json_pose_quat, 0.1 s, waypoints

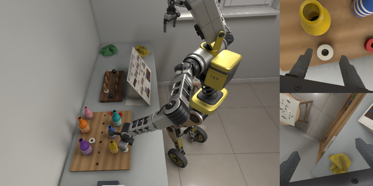R 498 -239 362, 0 0 -100, 0 100 0, 110. L 129 627 70, 20 8 -98, 39 -92 0, 54. Base. Camera -290 851 1003, 51 -46 -73, -71 -71 -5
{"right": {"position": [0.498, -0.239, 0.362], "rotation": [0.000, 0.000, 1.000, 0.000], "gripper": 0.110}, "left": {"position": [0.129, 0.627, 0.070], "rotation": [0.022, -0.975, -0.197, -0.104], "gripper": 0.054}, "base": [0.000, 0.000, 0.000]}

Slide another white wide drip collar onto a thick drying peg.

{"left": {"position": [0.129, 0.628, 0.049]}}
